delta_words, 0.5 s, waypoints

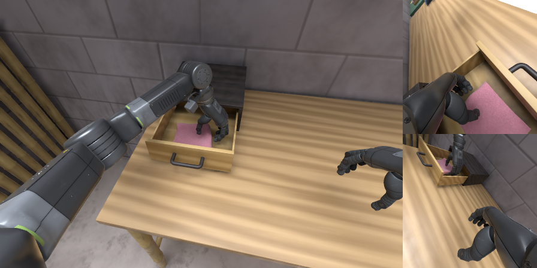R 342 394 211, 0 100 -1, -29 0 96, 73, tips 15 3 124, 21 90 125, 4 91 125, -12 91 122, -27 91 109. L 17 494 464, -30 95 6, -93 -30 19, 47, tips 15 -16 124, 21 -78 125, 4 -78 125, -12 -78 122, -28 -80 109. Base. Head 11 43. Camera 556, -1 73 69, 100 1 0

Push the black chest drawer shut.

R right 0 tipaway 0 open 1t500501500i500501500m500500500r500501500l500502500 L right 8 up 86 near 1 tipnear 3 tipright 15 close 1t500500500i500499500m500499500r500500500 B500500500 E499500
